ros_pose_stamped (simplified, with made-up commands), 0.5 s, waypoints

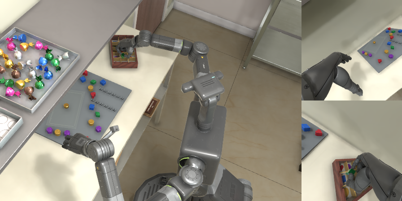R 539 -524 71, 5 -1 -100, 95 -32 5, 7, tips 18 31 106, 18 61 108, 6 44 66, -10 42 59, -22 41 53. L 495 238 267, 6 -17 -98, -94 33 -11, 96, tips 15 12 123, 21 -106 124, 4 -106 125, -13 -107 122, -28 -104 102. Base. Camera 217 907 1495, 5 -63 -77, -96 -24 13
right_pose: {position: {x: 0.5390, y: -0.5241, z: 0.0712}, orientation: {x: 0.811, y: 0.585, z: 0.018, w: 0.020}}
right_gripper: {position: 0.0072}
right_thumb: {thumb_x: 0.0176, thumb_y: 0.0307, thumb_z: 0.1062}
right_index: {index_x: 0.0182, index_y: 0.0615, index_z: 0.1079}
right_middle: {middle_x: 0.0063, middle_y: 0.0444, middle_z: 0.0658}
right_ring: {ring_x: -0.0099, ring_y: 0.0416, ring_z: 0.0592}
right_little: {little_x: -0.0216, little_y: 0.0408, little_z: 0.0534}
left_pose: {position: {x: 0.4951, y: 0.2382, z: 0.2671}, orientation: {x: 0.572, y: -0.815, z: 0.088, w: 0.026}}
left_gripper: {position: 0.0960}
left_thumb: {thumb_x: 0.0151, thumb_y: 0.0120, thumb_z: 0.1231}
left_index: {index_x: 0.0211, index_y: -0.1057, index_z: 0.1242}
left_middle: {middle_x: 0.0040, middle_y: -0.1062, middle_z: 0.1253}
left_ring: {ring_x: -0.0125, ring_y: -0.1069, ring_z: 0.1215}
left_little: {little_x: -0.0281, little_y: -0.1044, little_z: 0.1022}
base: {forward: 0.0000, left: 0.0000, turn_left: 0.000}

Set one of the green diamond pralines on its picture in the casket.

right_pose: {position: {x: 0.5433, y: -0.5663, z: 0.0612}, orientation: {x: 0.786, y: 0.618, z: 0.023, w: 0.027}}
right_gripper: {position: 0.0037}
right_thumb: {thumb_x: 0.0174, thumb_y: 0.0312, thumb_z: 0.1050}
right_index: {index_x: 0.0188, index_y: 0.0586, index_z: 0.1057}
right_middle: {middle_x: 0.0063, middle_y: 0.0439, middle_z: 0.0665}
right_ring: {ring_x: -0.0105, ring_y: 0.0412, ring_z: 0.0598}
right_little: {little_x: -0.0212, little_y: 0.0408, little_z: 0.0533}
left_pose: {position: {x: 0.4946, y: 0.2387, z: 0.2668}, orientation: {x: 0.575, y: -0.813, z: 0.090, w: 0.028}}
base: {forward: 0.0002, left: -0.0004, turn_left: 0.000}
